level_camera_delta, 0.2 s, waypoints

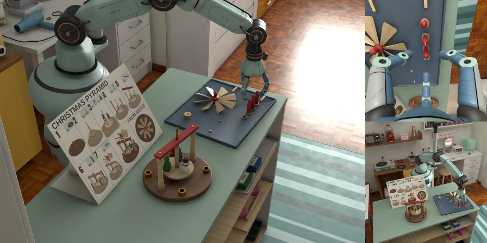R 258 1004 1569, 0 100 0, 42 0 -91, 62, tips 0 -39 147, 33 20 147, -34 20 147. Base. Camera 1114, 0 59 81, 100 0 0

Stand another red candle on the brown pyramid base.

R500524499500500500478t500512500i490494500m510494500 B500500500
